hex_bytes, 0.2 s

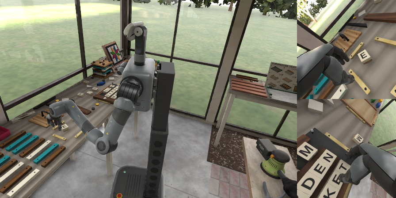R -176 837 1646, -14 95 -28, 34 31 89, 43, tips 17 17 124, 26 75 125, 6 76 125, -13 40 67. L -532 809 950, 0 100 0, 76 0 -65, 45, tips 17 -16 124, 26 -77 125, 6 -78 125, -13 -40 67. Base. Camera 1744, 4 51 86, 100 -8 0

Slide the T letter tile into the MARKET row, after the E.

8198AE6C578978282573E8007E680080C83980A80083B80A80080080080080080080080080088A800800800800800800800800800800800800800800803
